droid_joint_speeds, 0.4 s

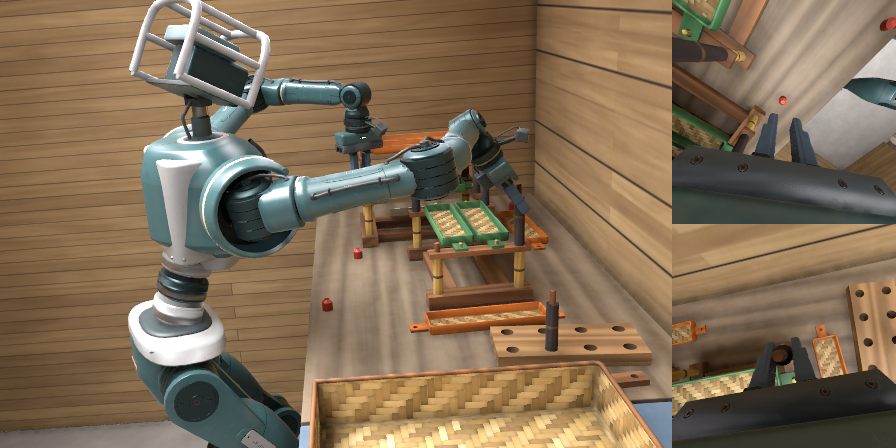R joints 102 34 -97 81 -111 81 -109, 636 -227 1020, 50 -21 -84, -39 -92 0, 21. L joints 119 40 -108 99 111 -88 -35, 461 177 1029, 0 0 -100, -100 0 0, 18. Torso joints 353. Base. Camera -298 -1358 1478, 38 87 -31, 90 -43 -8

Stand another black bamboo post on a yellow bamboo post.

[0.00, 0.00, 0.00, 0.00, 0.00, 0.00, 0.00, 0.68, 0.00, 0.00, 0.00, 0.00, 0.00, 0.00, 0.00, 0.84, 0.000, 0.000, 0.000, 0.000]
